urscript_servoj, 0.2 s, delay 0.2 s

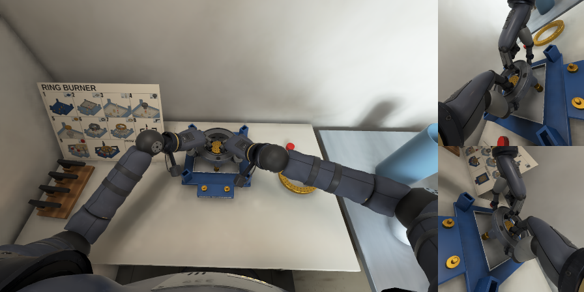R joints 47 34 -79 108 21 -44 34, 496 3 89, 23 12 -97, 63 74 24, 22, tips 16 34 123, 23 72 125, 6 70 126, -10 42 56, -22 42 51. L joints 10 25 -22 109 46 -59 -29, 506 107 89, 22 -14 -96, -58 78 -24, 22, tips 16 -29 124, 24 -66 126, 9 -66 126, -10 -43 56, -22 -41 51. Torso joints 791. Base. Head 6 54. Camera 124 8 672, 58 6 -81, 10 -100 0
servoj([0.8206, 0.5989, -1.3749, 1.8881, 0.3694, -0.7631, 0.6016]) # right
rq_move(196) # right
set_thumb([0.016, 0.034, 0.123]) # right
set_index([0.023, 0.072, 0.125]) # right
set_middle([0.006, 0.070, 0.126]) # right
set_ring([-0.010, 0.042, 0.056]) # right
set_little([-0.022, 0.042, 0.051]) # right
servoj([0.1819, 0.4403, -0.3800, 1.8994, 0.8029, -1.0245, -0.4979]) # left
rq_move(197) # left
set_thumb([0.016, -0.029, 0.124]) # left
set_index([0.024, -0.066, 0.126]) # left
set_middle([0.009, -0.066, 0.126]) # left
set_ring([-0.010, -0.043, 0.056]) # left
set_little([-0.022, -0.041, 0.051]) # left
set_torso([0.791])
set_base([0.000, 0.000, 0.0000])
set_head([0.0993, 0.9503])

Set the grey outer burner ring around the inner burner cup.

servoj([0.7107, 0.5860, -1.3298, 1.9289, 0.1622, -0.7962, 0.6837]) # right
rq_move(237) # right
set_thumb([0.020, 0.068, 0.106]) # right
set_index([0.022, 0.052, 0.119]) # right
set_middle([0.006, 0.049, 0.116]) # right
servoj([0.1486, 0.4749, -0.3823, 1.9091, 0.8587, -0.9559, -0.5937]) # left
rq_move(236) # left
set_thumb([0.018, -0.068, 0.106]) # left
set_index([0.021, -0.044, 0.117]) # left
set_middle([0.006, -0.045, 0.116]) # left
set_ring([-0.011, -0.042, 0.056]) # left
set_little([-0.021, -0.041, 0.052]) # left
set_base([0.000, 0.000, -0.0002])
set_head([0.0981, 0.9503])
